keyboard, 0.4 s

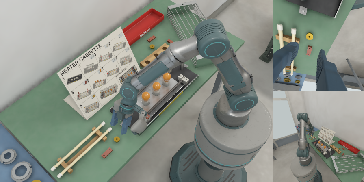R -80 1220 646, -16 95 -28, 74 -7 -67, 49. Base. Camera 1347, -1 82 58, 100 2 0

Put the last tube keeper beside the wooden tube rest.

> d73 r37 w66 i7 l8 z12
